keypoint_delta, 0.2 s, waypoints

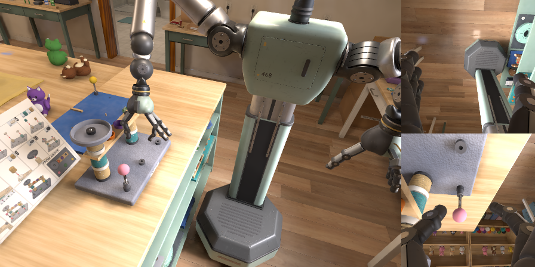R -182 579 683, -3 91 -42, 100 0 -7, 60, tips 0 -40 145, 23 103 129, 0 38 146, -23 99 133. L 455 461 440, 0 100 0, -94 0 33, 126, tips 0 76 145, 23 -74 147, 0 -74 147, -23 -74 147. Base. Camera 1611, 4 63 78, 100 -7 0

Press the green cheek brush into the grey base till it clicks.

R483470536500506509510506518t500500500i500500501m500500500r500504496 L500500500500500500500500500 B500500500
